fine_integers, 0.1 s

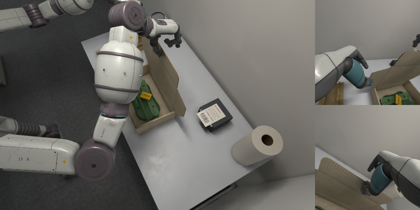R 849 -146 379, 16 -11 -98, 99 0 16, 39, tips 21 17 153, 21 99 155, 9 54 93. L 826 121 274, 0 -71 -71, -100 0 0, 23, tips 21 -28 154, 23 -88 155, 8 -54 93. Base. Camera 574 -627 992, 19 39 -90, 90 -43 0
84928,-14637,37888,20965,20763,552,3937,2146,1698,15344,2133,9918,15463,854,5432,9265,82634,12086,27389,17649,-17606,7295,2259,2145,-2793,15355,2257,-8777,15473,836,-5409,9292,0,0,0

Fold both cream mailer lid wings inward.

84876,-14662,34334,21014,20816,443,3949,2144,1674,15345,2135,9937,15465,856,5419,9272,82628,12080,27427,17656,-17600,7288,2234,2153,-2743,15276,2215,-8769,15482,831,-5460,9305,2,0,0
